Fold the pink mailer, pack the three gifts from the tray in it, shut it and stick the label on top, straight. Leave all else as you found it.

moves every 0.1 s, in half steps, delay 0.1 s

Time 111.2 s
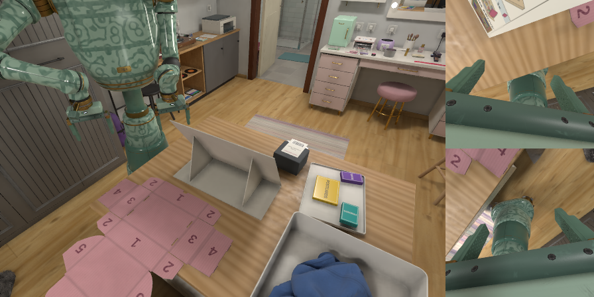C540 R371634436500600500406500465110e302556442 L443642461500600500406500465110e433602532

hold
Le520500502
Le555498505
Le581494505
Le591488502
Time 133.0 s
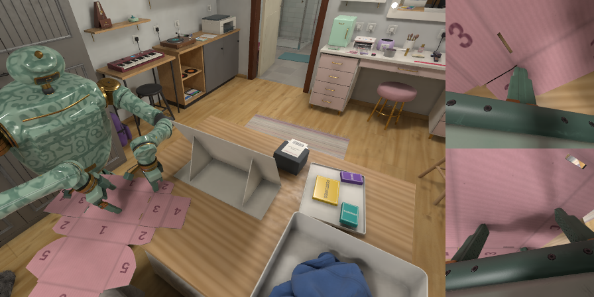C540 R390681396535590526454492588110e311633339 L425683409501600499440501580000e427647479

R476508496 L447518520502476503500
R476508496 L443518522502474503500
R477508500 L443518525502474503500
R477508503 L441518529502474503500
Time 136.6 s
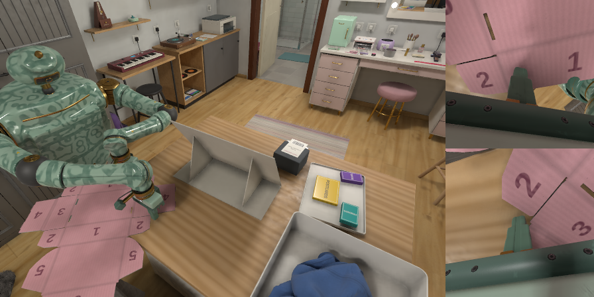C540 R431684376507600497418507557000e356621374 L396684421500600500404500529000e431640483

R500516497
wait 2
R498512488
R496508483
R494508479
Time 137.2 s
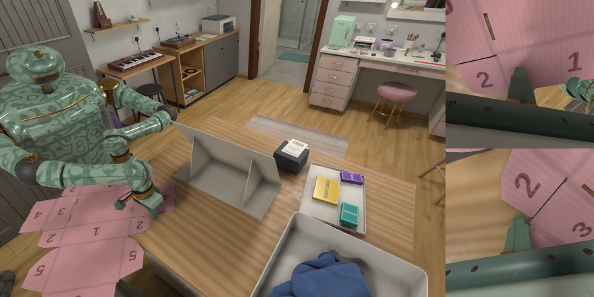C540 R431684376507600497418507557000e355622373 L396684421500600499404501529000e431640483

R490506485500500500500
R493502491
R495496494
R496484495
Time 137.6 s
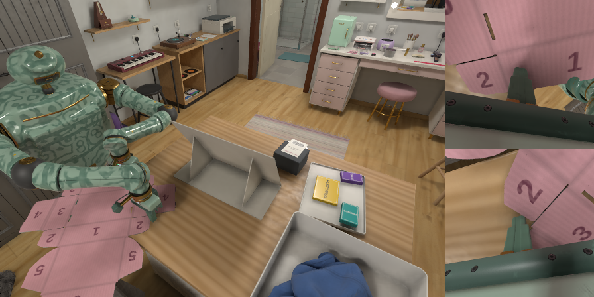C540 R430684374507600497418507557000e354621371 L396684421500600499404500529000e431640483

R495476494
R491470495
R487468493
R482466494
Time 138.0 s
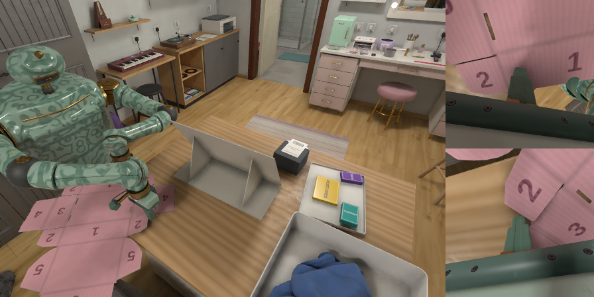C540 R428679374507600497418508557000e352617368 L396684421500600499405500530000e431640483

R478468495
R474472493
R471476493
R468486492
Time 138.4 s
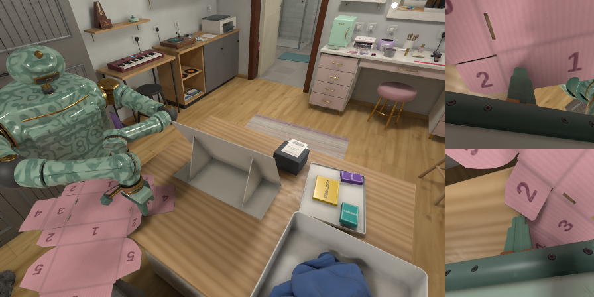C540 R425673373508600497418508557000e349613365 L396684421500600499405500530000e431640483

R465494492
R458506490
R453508489
R451510490502498503500
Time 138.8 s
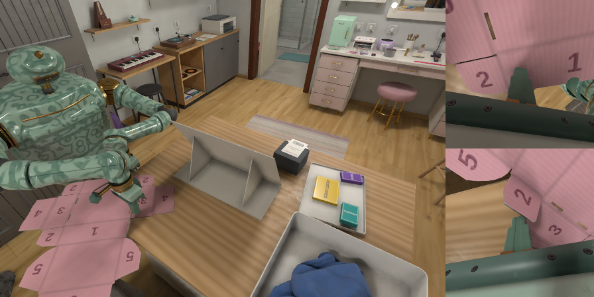C540 R416671371507600497418508557000e341611356 L396684421500600499405500530000e431640483

R451510490502494506500
R455518492502492506500
R458524493502494506500
R461532493502494506500
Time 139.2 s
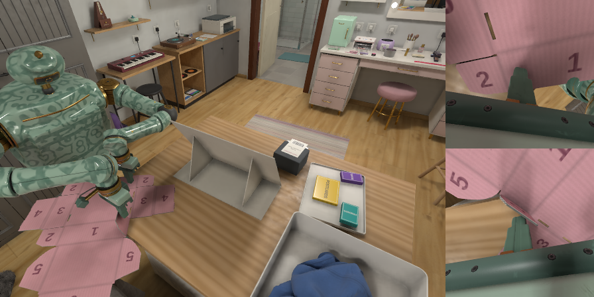C540 R408672370505600498416505554000e335611352 L396684421500600499405500530000e431640483

R467536493502494506500
R471538495502492506500
R475532494502490506500
R489508496497484505500
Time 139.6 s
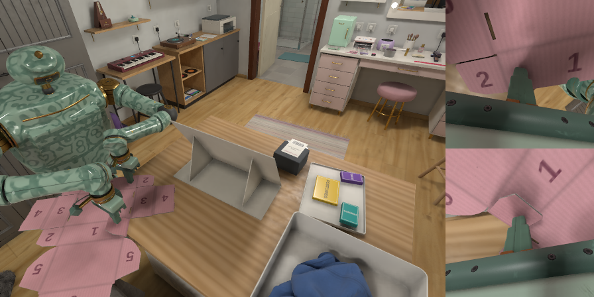C540 R400680369501600500413501550000e330615348 L396684421500600499405500530000e431640483

R502482499488476504500
R511462501484470502500
R514456502484470502500
R516454500484470502500
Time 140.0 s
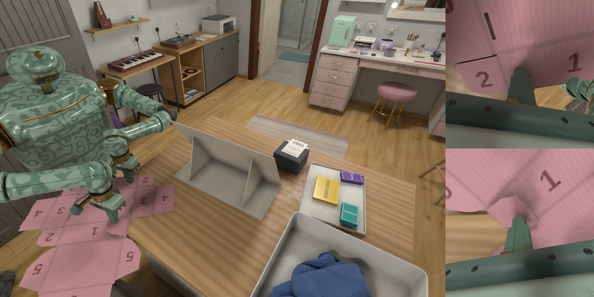C540 R400676369500600492406502534000e333608350 L396684421500600499405500530000e431640483

R516456500483470504540
R520458502484470502540
R525460503485470504537
R534470504485470504500
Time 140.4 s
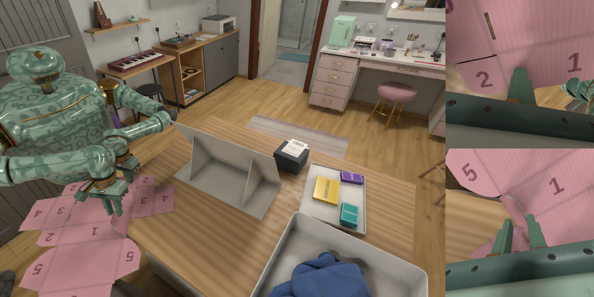C540 R403666369501598480401503512046e337600356 L396684421500600499404500530000e431640483

R542482505484470502500
R538494503484470502500
R530500502484472502500
R516500500490482500500
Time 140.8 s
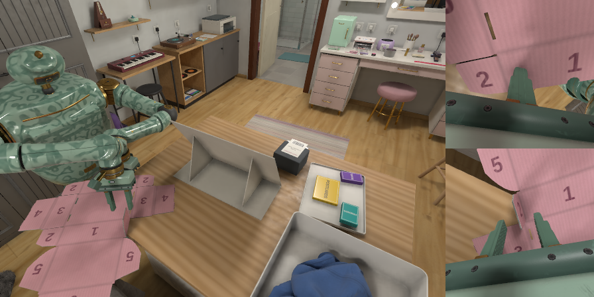C540 R410663370504595469401501490046e342597362 L396684421500600499404500530000e431640483

hold
R502502499500500500500
hold
hold
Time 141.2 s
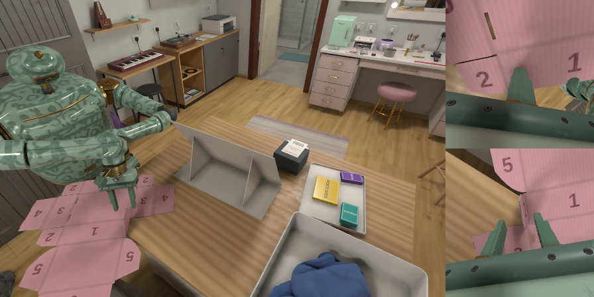C540 R412663371505594467401500485046e343597363 L396684421500600499404500530000e431640483

hold
hold
hold
R503502498
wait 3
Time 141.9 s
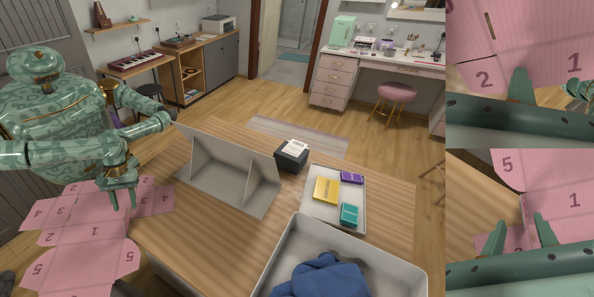C540 R412663371505594467401500485046e343597363 L396684421500600499404500530000e431640483

R491528489506504501500
R484554480510506502494
R487568474512506503500
R494562479510502502500
